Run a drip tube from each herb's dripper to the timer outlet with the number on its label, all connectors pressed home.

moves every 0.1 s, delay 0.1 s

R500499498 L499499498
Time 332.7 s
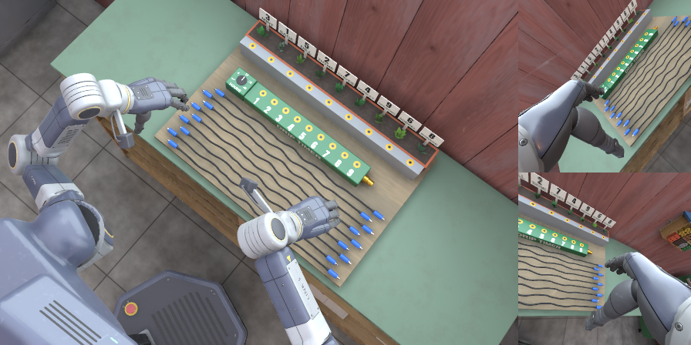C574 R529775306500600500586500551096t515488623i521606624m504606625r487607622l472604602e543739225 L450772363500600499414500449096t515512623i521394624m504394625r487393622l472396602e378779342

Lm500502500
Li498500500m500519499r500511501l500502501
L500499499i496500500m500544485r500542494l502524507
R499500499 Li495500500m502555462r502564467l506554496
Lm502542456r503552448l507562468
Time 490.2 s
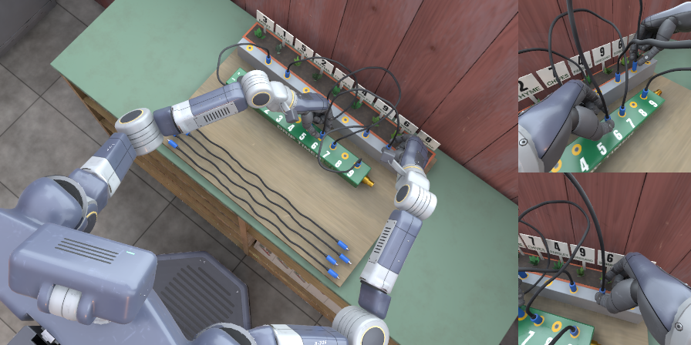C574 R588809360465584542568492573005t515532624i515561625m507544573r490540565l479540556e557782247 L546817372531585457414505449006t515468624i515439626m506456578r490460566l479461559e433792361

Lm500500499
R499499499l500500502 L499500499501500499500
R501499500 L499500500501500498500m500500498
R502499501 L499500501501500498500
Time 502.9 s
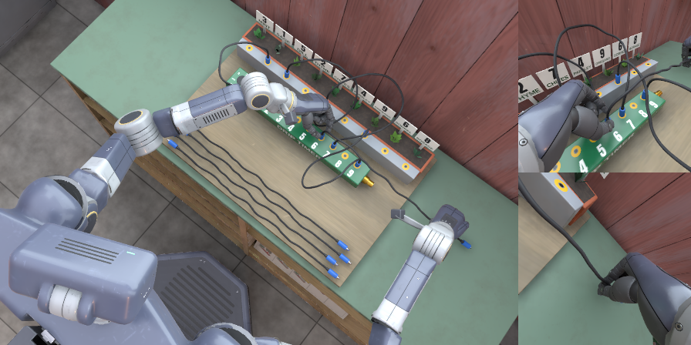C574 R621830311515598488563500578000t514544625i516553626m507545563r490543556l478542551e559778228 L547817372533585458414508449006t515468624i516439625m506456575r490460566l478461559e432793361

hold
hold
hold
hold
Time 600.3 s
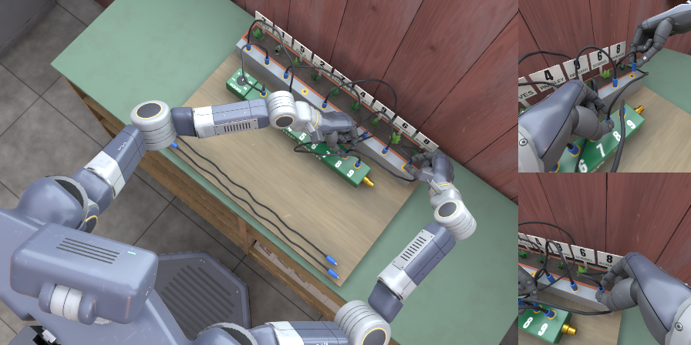C574 R600808348455581537563500578001t515535625i516558625m507545564r490543557l478541551e558781249 L562817359534583456414508449005t515468624i516439625m506456574r490459566l478461560e443784362

hold
R499495499
R499489499
R499481500
R500474500e506483503
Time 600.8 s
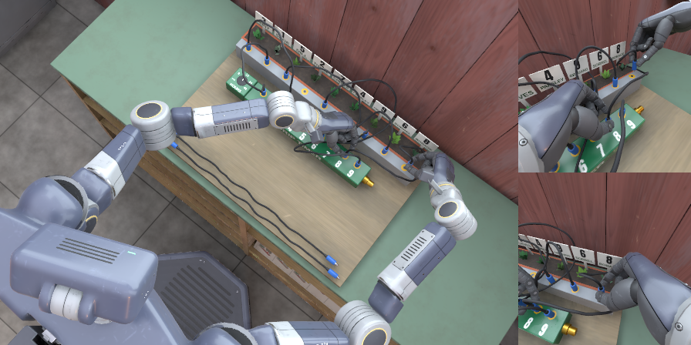C574 R600806348455581537563500577001t515535625i516558625m507545564r490543557l478541551e558780249 L562817359534583456414508449005t515468624i516439625m506456574r490459566l478461560e443784362

R501467500499500499500
R502463499498500498500
R503461497497500496500
R504461495496500494500
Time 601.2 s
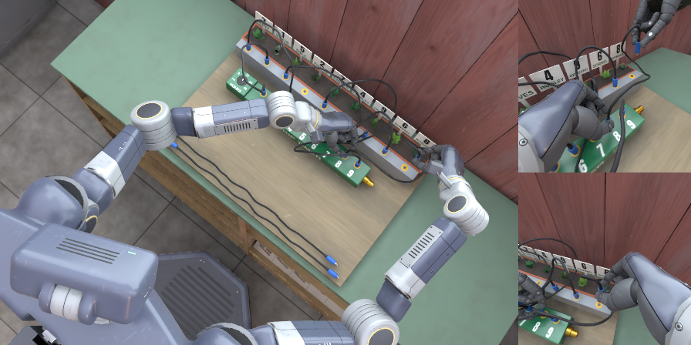C574 R602793348456583536563500577001t515535625i516558625m507545564r490543557l478541551e561772249 L562817359534583456414508449005t515468624i516439625m506456574r490459566l478461560e443784362

R506464492494500492500
R509470488492500491500
R512479484491500489500
R514486481490500487500e503478499
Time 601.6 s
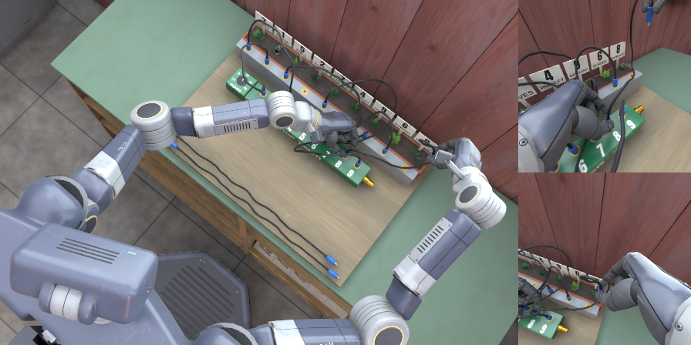C574 R606778344466590528563500577001t515535625i516558625m507545564r490543557l478541551e563761251 L562817359535583456414508449005t515468624i516439625m506456574r490459566l478461560e443784362

R515491479489500487500e502481497
R516493478489500486500e502484497
R516494478488500486500e500487496
R516495478488500486500e500489496
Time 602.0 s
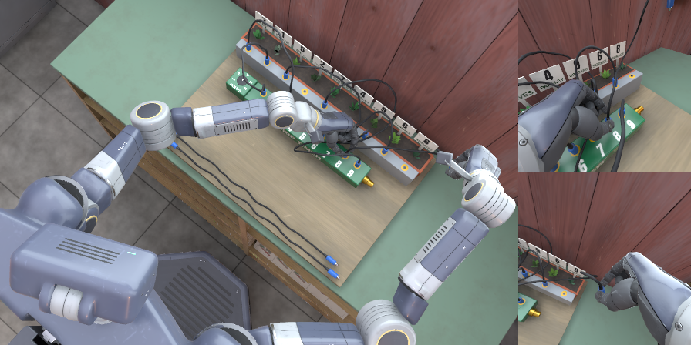C574 R614774334485598512563500577001t515535625i516558625m507545564r490543557l478541551e564753248 L562817359534583455414508449005t515468624i516439625m506456574r490459566l478461560e443784362

R516497478489500486500e501490494
R516499478489500486500
R516500478489499485500
R516503478488500486500
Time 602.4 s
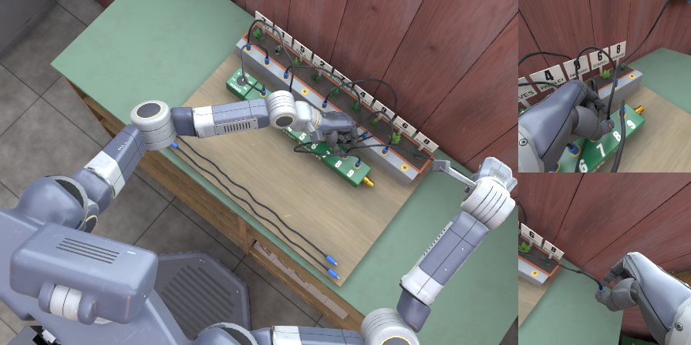C574 R623773324507600495563500577001t515535625i516558625m507545564r490543557l478541551e564748244 L562817359535583456414508449005t515468624i516439625m506456574r490459566l478461560e443783362

R516505478488500486500
R516506479489500486500t500509497i501493498
R516508478489500486500
R516507478489500486500
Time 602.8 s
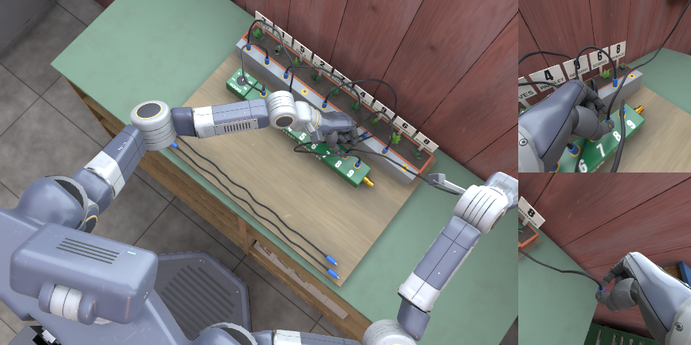C574 R632775313528593477563500578001t515535624i516558625m507545564r490543557l478541551e564748239 L562817359534583456414508449005t515468624i516439625m506456574r490459566l478461560e443783362

R514506480490500487500e500500491
R511505484492500490500e500500494
R508503489494500493500e500500498
R504502493496500495500
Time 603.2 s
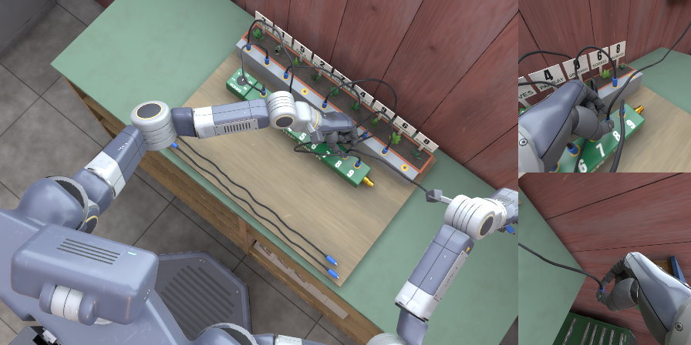C574 R640778304544582464563500578001t514536624i516559626m507545564r490543557l478541551e564749234 L562817359534583455414508449005t515468624i516439625m506456574r490459566l478461560e443784362

R501501496498500497500
hold
hold
hold
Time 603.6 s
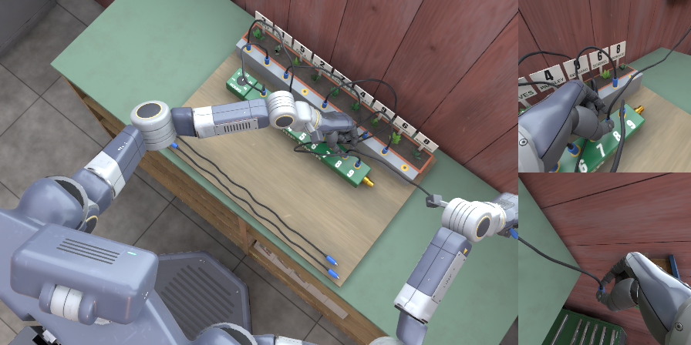C574 R641779302548579461563500578001t514536624i516559626m507545564r490543557l478541551e564749233 L562817359534583456414508449005t515468624i516439625m506456574r490459566l478461560e443784362

hold
R498498500
hold
Rt502508498
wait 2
Re500507503
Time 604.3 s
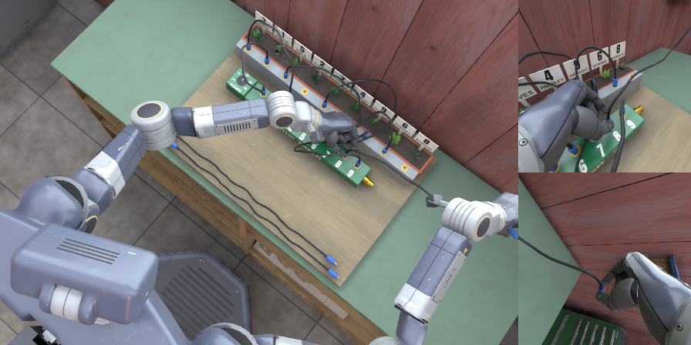C574 R641779302548579461563500578001t515535624i516559626m507545564r490543557l478541551e564749233 L562817359534583456414508449005t515468624i516439625m506456574r490459566l478461560e443784362

R498498500e501516507
Re500523510 Le502500499
Re499526511
Re498525513
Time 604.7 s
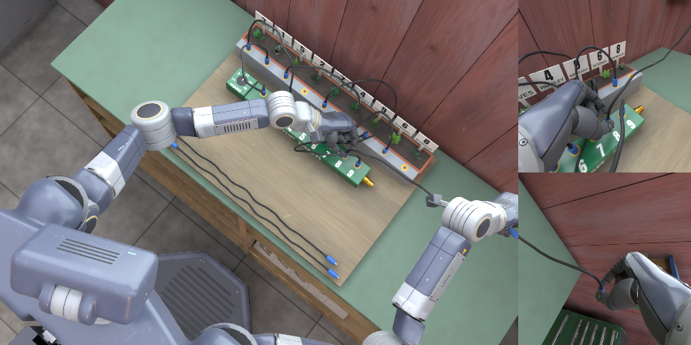C574 R641779302548579461563500578001t515535624i516559626m507545564r490543557l478541551e564755235 L562817359534583456414508449005t515468624i516439625m506456574r490459566l478461560e443784362

Re497523514
Re496522515
Re495522517
Re495519518
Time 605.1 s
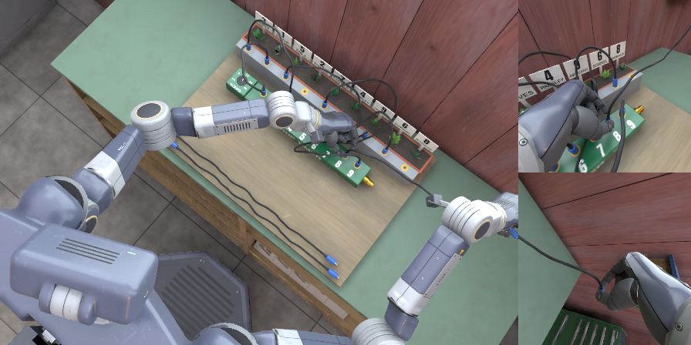C574 R641779302548579461563500578001t515535624i516559626m507545564r490543557l478541551e563766240 L562817359535583456414508449005t515468624i516439625m506456574r490459566l478461560e443784362

R498497501500500500500e496511515
R496492502501500502500e499499511
R494484504503500504500
R492476508505500506500
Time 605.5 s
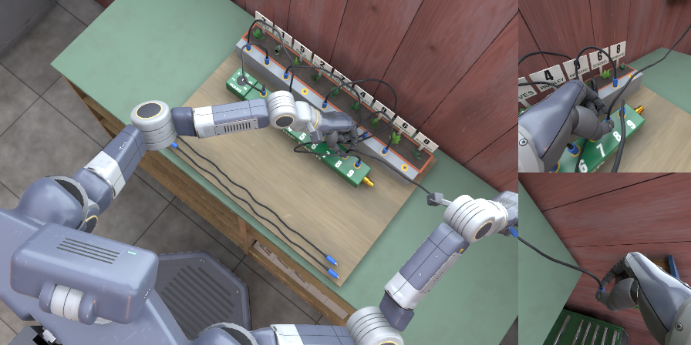C574 R641777303546580462563500578001t515535624i516559626m507545564r490543557l478541551e562771245 L562817359534583456414508449005t515468624i516439625m506456574r490459566l478461560e443784362

R490469511507500508500
R488464513509500510500
R485463516510500511500
R482464518510500512500
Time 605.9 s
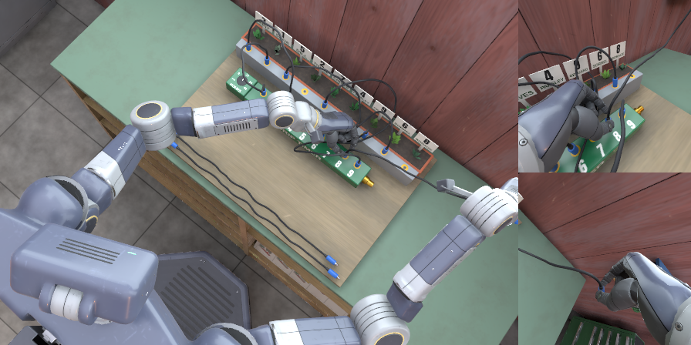C574 R636764309534590472563500578001t515535624i516559626m507545564r490543557l478541551e563761251 L562817359534583456414508449005t515468624i516439625m506456574r490459566l478461560e443784362

R480466519511500513500
R479469521511500513500
R478472522511500513500
R477475523511500514500
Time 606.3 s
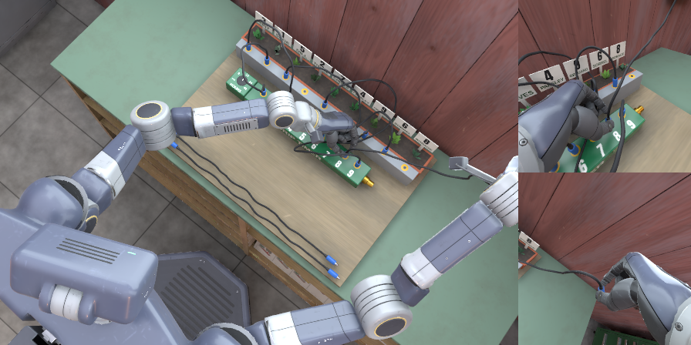C574 R627750319515598488563500578001t515535624i516559626m507545564r490543557l478541551e561747259 L562817359534583456414508449005t515468624i516439625m506456574r490459566l478461560e443784362

R476480525512500514500
R474485526512500513500
R474490526511500513500
R473494527511500514500
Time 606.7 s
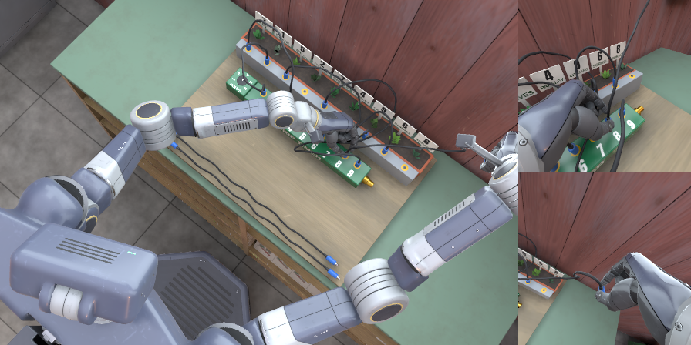C574 R616742331494600506563499578001t515535624i516559626m507545564r490543557l478541551e556737266 L562817359534583456414508449005t515468624i516439625m506456574r490459566l478461560e443784362

R474502525512500514500
R476511523512500514500
R481522519511500513500t500509497i501491497
R484530515510500512500t500508497e504541498
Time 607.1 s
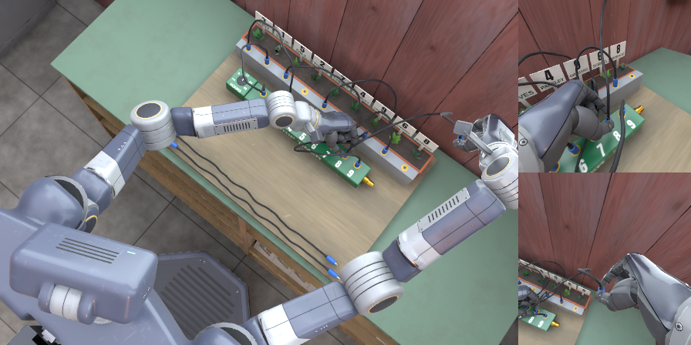C574 R605745343473594523563499578001t515535624i516559626m507545564r490543557l478541551e556741269 L562817359535583456414508449005t515468624i516439625m506456574r490459566l478461560e443784362

R488537510509500510500
R491541506507500508500t501508498
R494543504505500506500
R496545502504500505500
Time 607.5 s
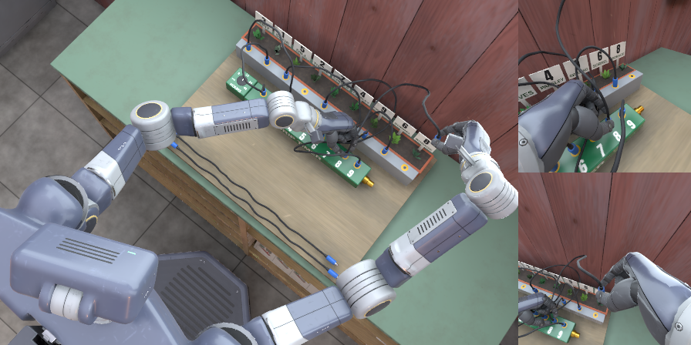C574 R601762347461586534563499577001t515535624i516558626m507545564r490543557l478541551e557761268 L562817359534583456414508449005t515468624i516439625m506456574r490459566l478461560e443784362

R498546500503500504500
R499546499502500503500
R499546499502500502500
R498545499503500502500
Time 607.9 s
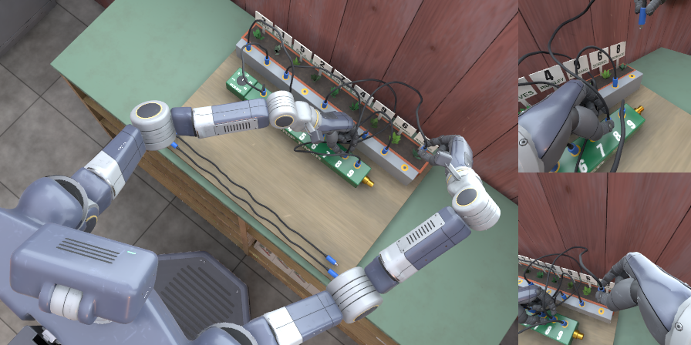C574 R600782348456582537563499577001t515535624i516558626m507545564r490543557l478541551e554777266 L562817359534583456414508449005t515468624i516439625m506456574r490459566l478461560e443784362

R498542499502500502500
R499538499501500502500
R498532500
R498524500501500501500
